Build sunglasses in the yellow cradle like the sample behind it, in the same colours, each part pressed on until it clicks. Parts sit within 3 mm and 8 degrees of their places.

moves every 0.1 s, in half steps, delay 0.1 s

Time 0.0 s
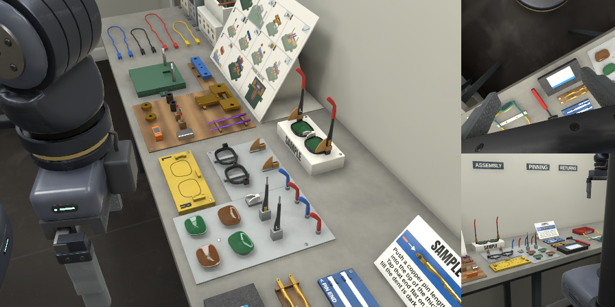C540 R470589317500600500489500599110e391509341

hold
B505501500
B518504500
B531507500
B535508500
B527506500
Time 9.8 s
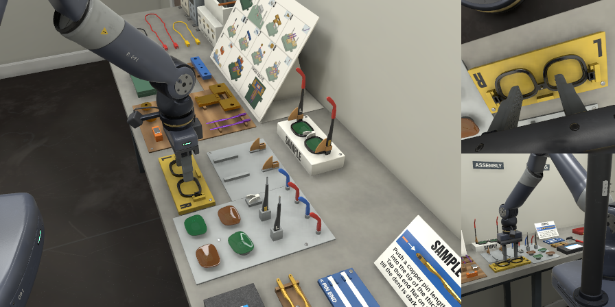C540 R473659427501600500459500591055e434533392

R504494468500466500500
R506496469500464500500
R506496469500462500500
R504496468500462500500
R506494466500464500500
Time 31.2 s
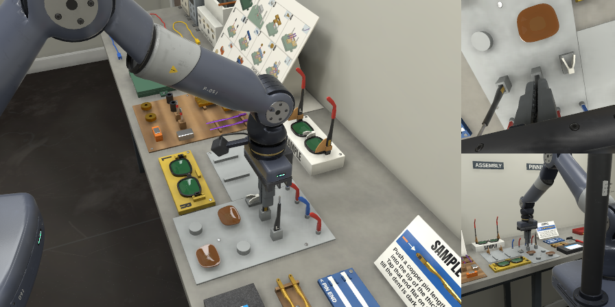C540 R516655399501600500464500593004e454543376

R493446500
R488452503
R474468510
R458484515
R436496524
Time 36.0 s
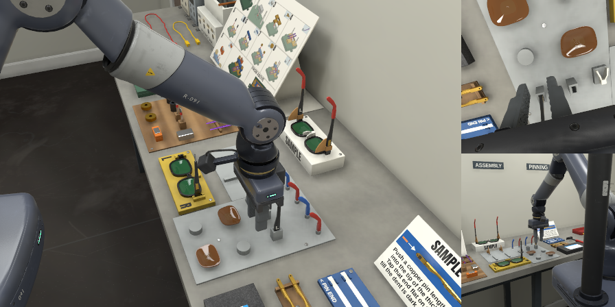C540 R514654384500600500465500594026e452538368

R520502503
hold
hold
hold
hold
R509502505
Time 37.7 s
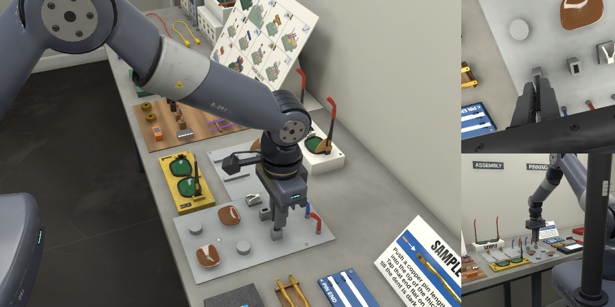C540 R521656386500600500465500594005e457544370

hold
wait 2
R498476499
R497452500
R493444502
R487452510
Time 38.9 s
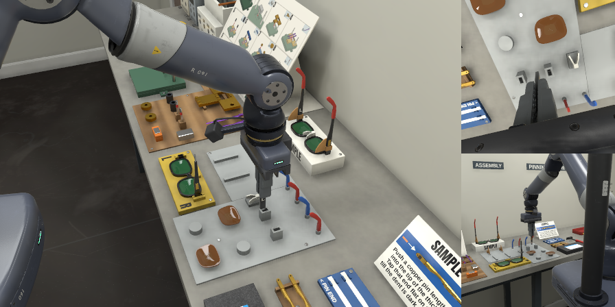C540 R511645398500600500465501594004e446534375

R428500581
R429502579
R429502579
R429502579
R429502579
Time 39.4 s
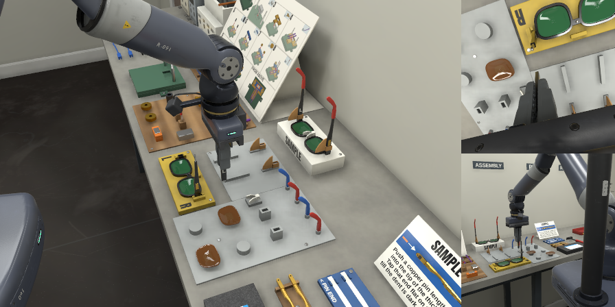C540 R489646422501600500465501594004e437531386

R429500579
R430500578
R436502570
R444506563500500503500
R461514544
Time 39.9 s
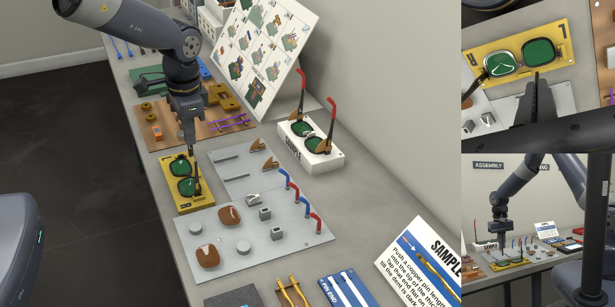C540 R473647441500600500465501594004e429532397

R479518521
R490512507
hold
hold
R501498498
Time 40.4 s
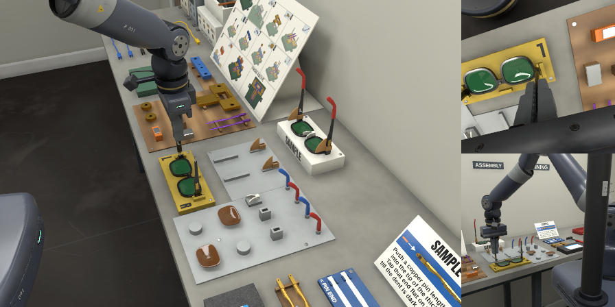C540 R469650446499600500465500594004e428533399

hold
R500502497
R500504497
R500508497
R500512497
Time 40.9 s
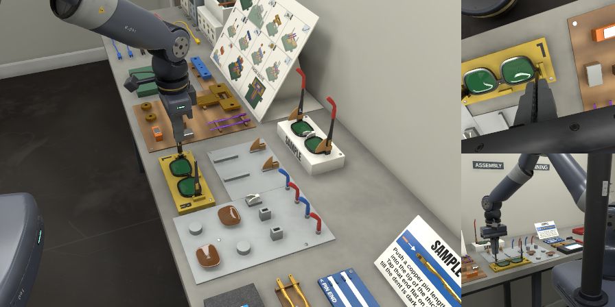C540 R469651446499600500465500594004e429534399

R500514497
R500514497
R498514499
R498518499
hold
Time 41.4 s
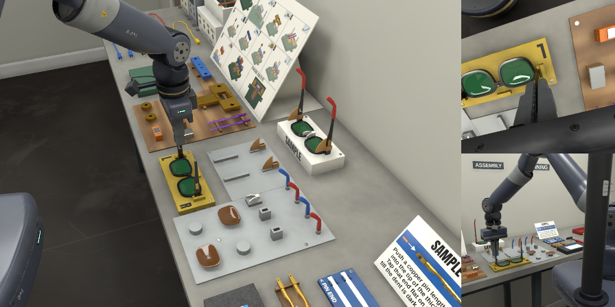C540 R469653446500600500465500594004e429535400

hold
R500510497
R500504497
R500500497
R500498497500500500510
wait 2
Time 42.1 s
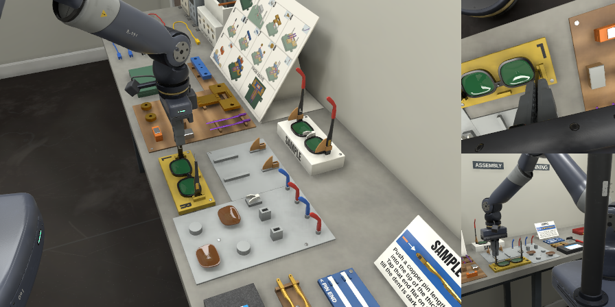C540 R469653446499600500465500594011e429535400

hold
R501496498500500500512
R520496507
R541494512
R552496502501500498496
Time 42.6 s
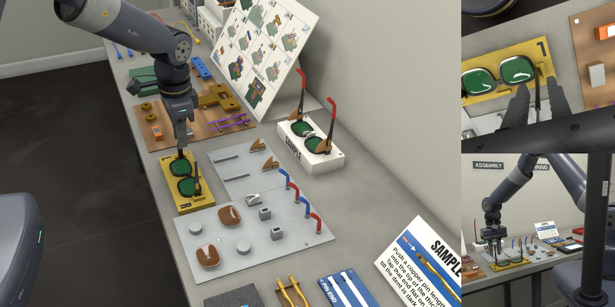C540 R472652447499600499465500594026e431537401

R554498486
R558500461501500496500
R565504439501500496500
R571504424501500496500
R574506421501500496500
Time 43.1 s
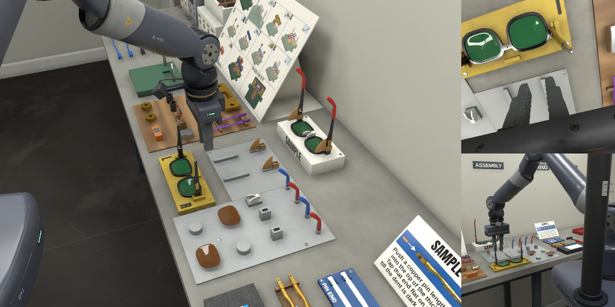C540 R489653438502600500465500594022e440539395

R578506419502500494500
R577506420
R571508424501500496500
R561510434501500496500
R544516453
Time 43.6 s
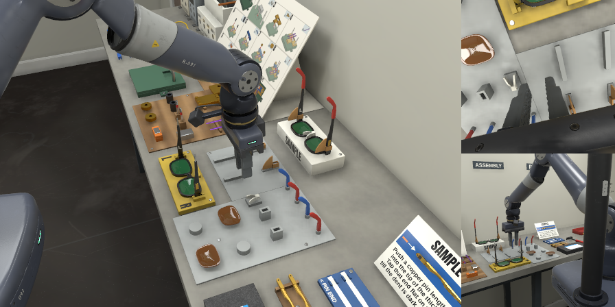C540 R509655417505600502465500594022e450542384

R524520473501500498500
R510514487
hold
hold
hold
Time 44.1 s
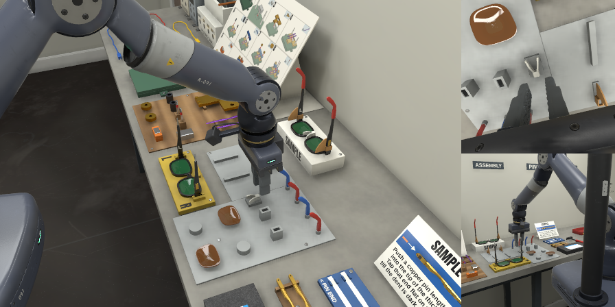C540 R514658412506600502465500594022e452545383

hold
R496510499
R496522499
R497524498
R498520499
R498512499
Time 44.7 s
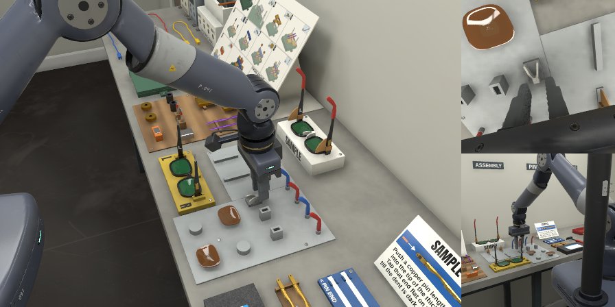C540 R514663412506600502465500594022e454547384

hold
R500498497
R500498497501500498478
hold
hold
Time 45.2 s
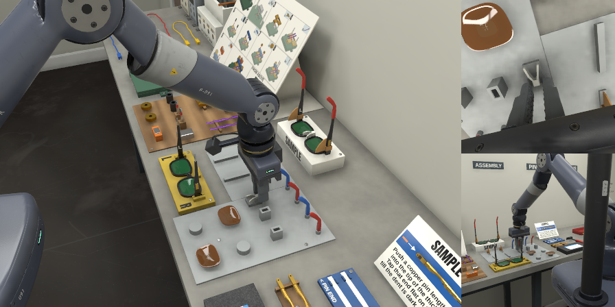C540 R514664412507600503465500594008e454547384

hold
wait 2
R496480499
R492464501
R480466507
R465474513499500502500
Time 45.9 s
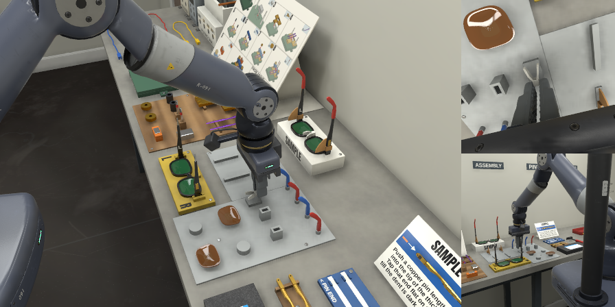C540 R513659413507600503465500594008e451544383

R443480524498500503500
R429484534499500504500
R417486539499500504500
R411484543499500504500
R410486542499500504500
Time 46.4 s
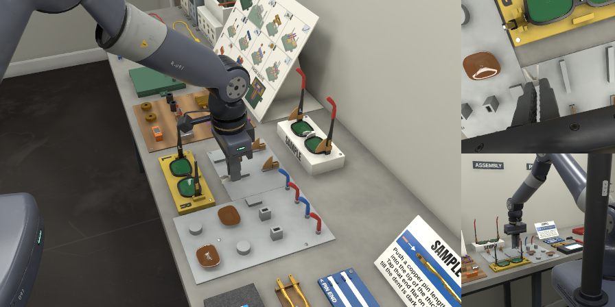C540 R495655421504600501465500594008e441536388

R415490538499500504500
R434504530499500504500
R450518522499500504500
R471526511
R486526505
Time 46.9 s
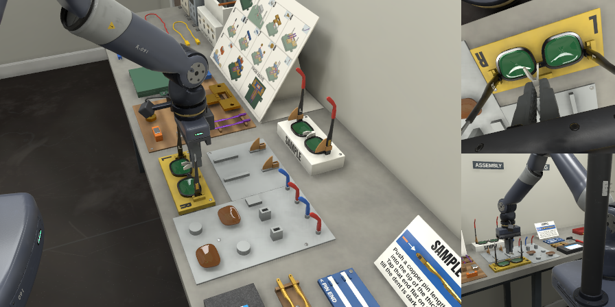C540 R478656430501600500465500594008e435534393

R494516501
R498506499
hold
hold
R501500498
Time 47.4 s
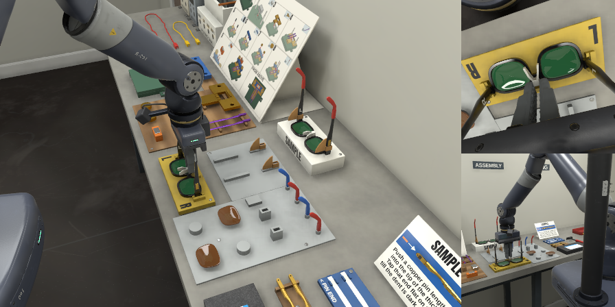C540 R477660430500600500465500594008e436535394

R501504498
R498510499
R498512499
R498514499
R500516497
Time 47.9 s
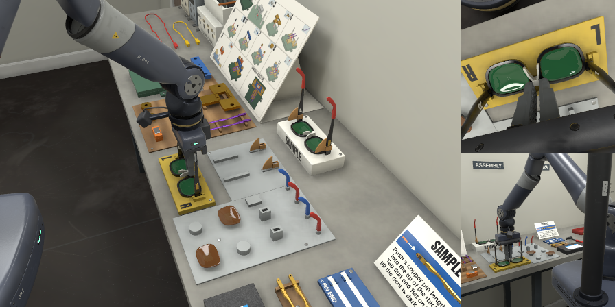C540 R477662430500600500465500594008e437537395

R500520497
R500524497
R500526497
hold
hold
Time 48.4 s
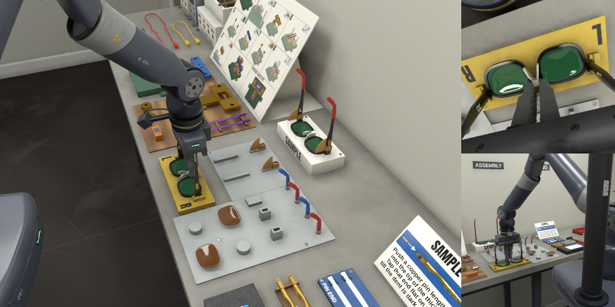C540 R477663430500600500465500594008e437538396

R498514496
R498506496
R498502496
R498498496500500500510
hold
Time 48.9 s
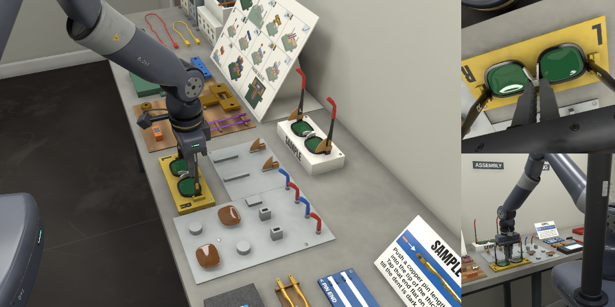C540 R477663430500600500465500594008e437537395

hold
hold
R500494500500500500508
R504478501
R511462506501500498494
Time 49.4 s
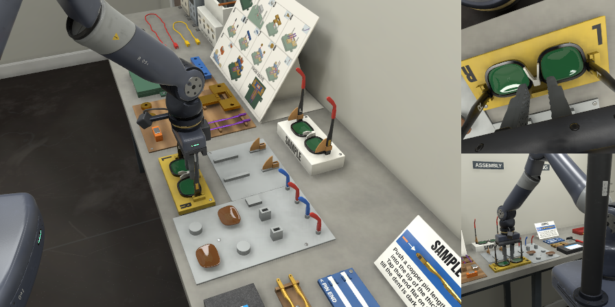C540 R477661430500600500465500594026e436536395

R526462515502500494500
R540474526503500490500
R559482541505500484500
R574488552509500479500
R582490558510500475500
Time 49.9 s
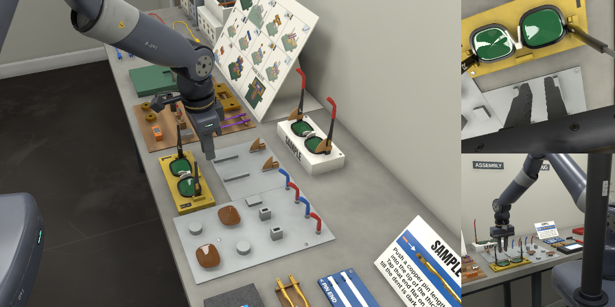C540 R490654440512599504465500594020e437538396

R585490560510500475500
R577496554507500478500
R564506542506500482500
R543516526504500488500
R529520515
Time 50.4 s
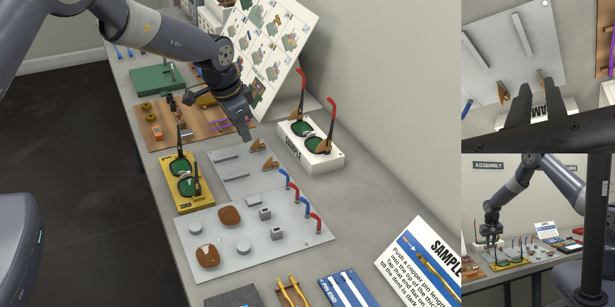C540 R509655453529595510465501594020e442547402

R514512505
R503504500
hold
hold
R503512500
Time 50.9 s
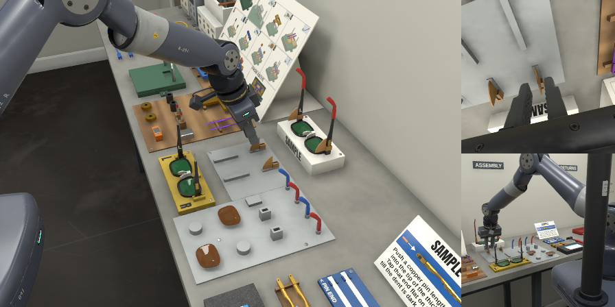C540 R511657454530595510465501594020e443550403

R507526500
R507530500502500501500
R504522501
R503512500
hold
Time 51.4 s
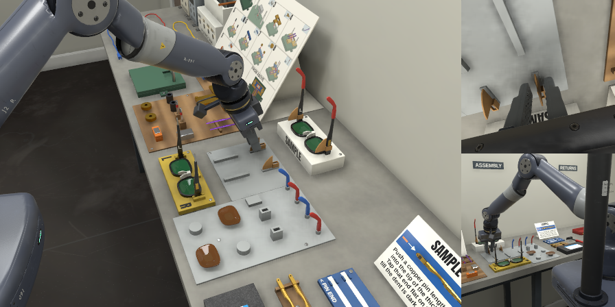C540 R513664454529595511465500594020e446554404

hold
R497498498500500500480
hold
R498498499
hold
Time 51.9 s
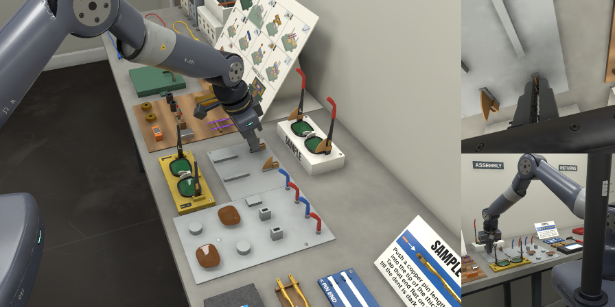C540 R512664454529595511465500594002e446554404

hold
hold
R497474498
R495452496
R482442494
R462448491
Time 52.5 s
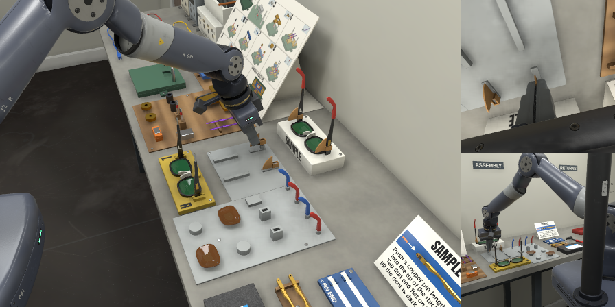C540 R512658454529595511465500594001e443549402

R440444486
R422444483
R413442481
R412444480
R410442479
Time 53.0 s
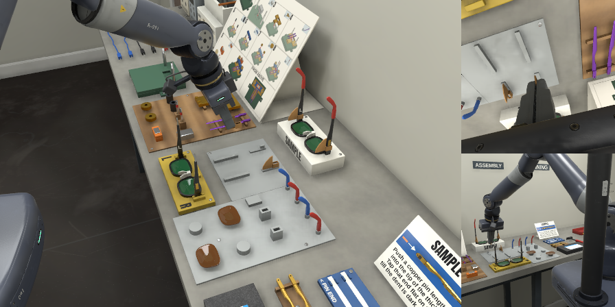C540 R491641450529595511465500594001e429531396

R410442479
R412444480
R418452482
R433470486
R451492488
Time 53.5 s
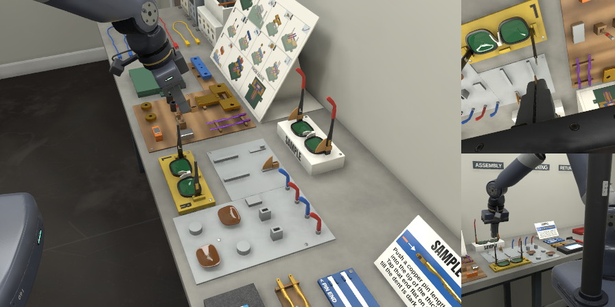C540 R471629446529595511465500594001e413519386

R470512492
R484524495
R495518496
hold
hold
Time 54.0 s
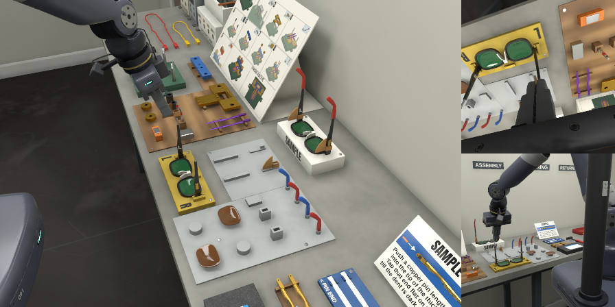C540 R465632444529595511465500594001e412519387

hold
hold
R498502499
R498504499
R500508497
R500508497
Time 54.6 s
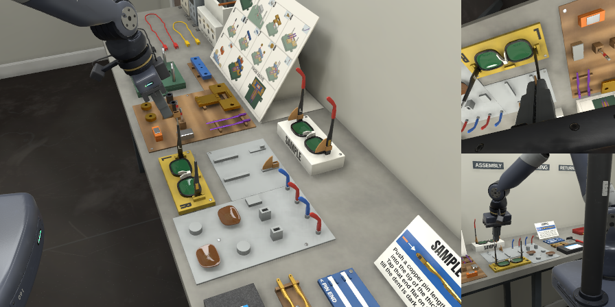C540 R465633444529595511465500594001e412519388

R500510497
R498510499
R498510499
R500510497
R500510497
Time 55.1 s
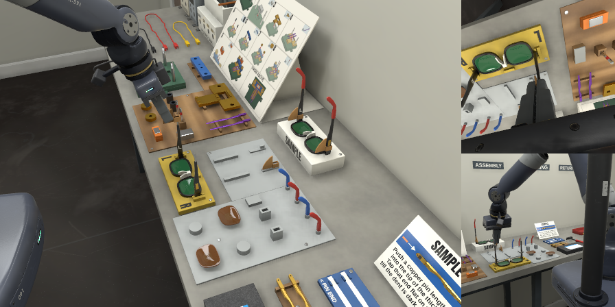C540 R465636444529595511465500594001e413520389

R500510497
R498510499
R500510497
R501510498
hold
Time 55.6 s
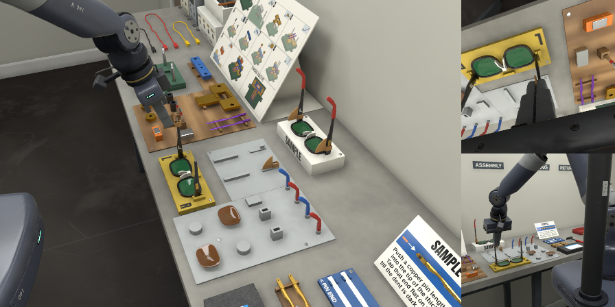C540 R465639444529595511465500594001e414521391

hold
R498498499
hold
R498502499
R500520497
R498540496
R497550498
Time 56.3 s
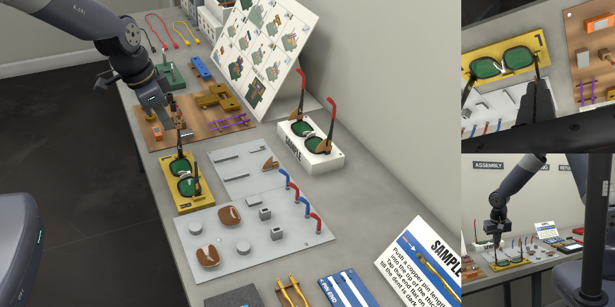C540 R465643444529595511465500594001e416523393

R495550496
R495544496
R497540498
R498534499
R500528497
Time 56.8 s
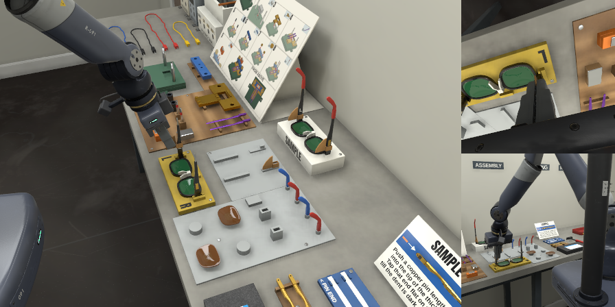C540 R464655444529595511465500594001e420529400

R500520497
R500518497
R500516500
R498516499
R498518499
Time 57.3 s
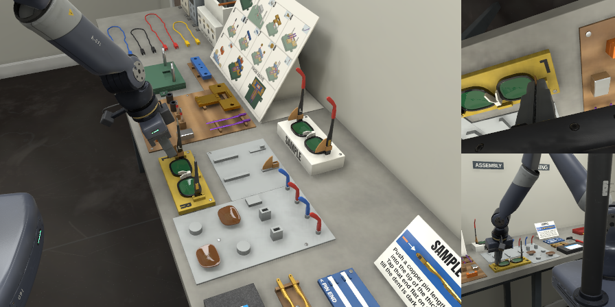C540 R464660444530595511465500594001e422531402

hold
hold
R500510497
R500504497
R500502497
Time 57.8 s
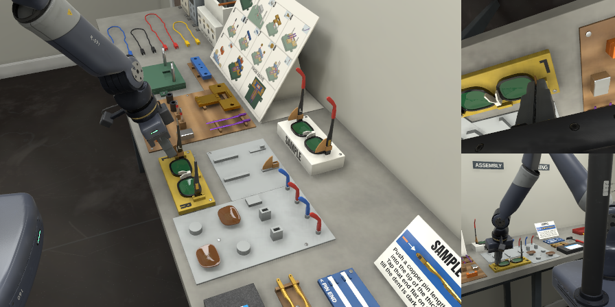C540 R464660444530595511465500594001e421531402

R498498496499500502513
hold
hold
hold
R500494500500500500512
